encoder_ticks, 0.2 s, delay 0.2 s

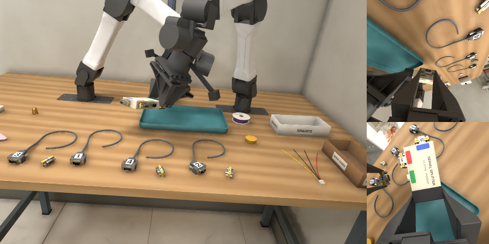R joints 80 28 92 75 123 -52, 235 -17 82, 50 -31 -81, -66 -75 -12, 63. L joints 40 14 91 62 62 -92, 332 18 113, -16 -48 -86, 72 -65 23, 30. Camera 988 41 375, -90 4 -43, 0 100 8
2957,2368,3095,2898,3449,1454,63,2503,2212,3086,2759,2753,996,30

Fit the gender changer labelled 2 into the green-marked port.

2957,2368,3095,2898,3449,1454,53,2506,2211,3087,2759,2755,996,20
